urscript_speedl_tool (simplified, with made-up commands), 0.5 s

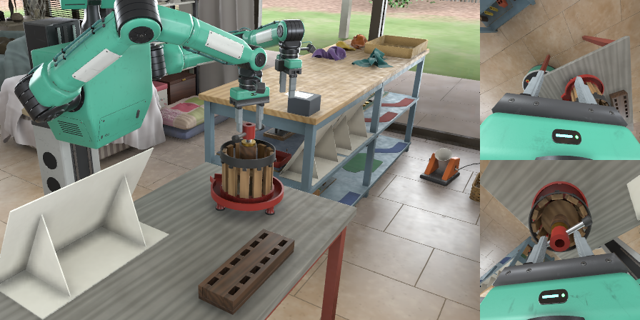R 36 498 1359, 0 100 -1, -88 0 -47, 56. L 172 461 1613, 0 100 -1, 33 -1 -94, 64. Base. Camera 768, 1 41 91, 100 -2 0

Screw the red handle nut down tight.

right: speedl(in_tool([-0.065, 0.000, -0.006, 0.00, 0.00, 0.00]), a=5)
right: rq_move(126)
left: speedl(in_tool([0.000, 0.000, 0.000, 0.00, 0.00, 0.00]), a=5)
left: rq_move(106)
set_base([0.000, 0.000, 0.000])
